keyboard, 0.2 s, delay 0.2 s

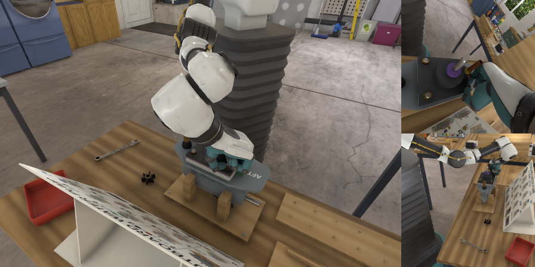R 65 369 349, 0 100 0, 95 0 32, 1, tips 18 36 106, 18 60 108, 6 43 70, -10 40 62, -21 39 56. Base. Camera 562, 1 61 79, 100 -1 0

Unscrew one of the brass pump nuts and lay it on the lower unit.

> a2 r1 e18 z4 index 0 1 0
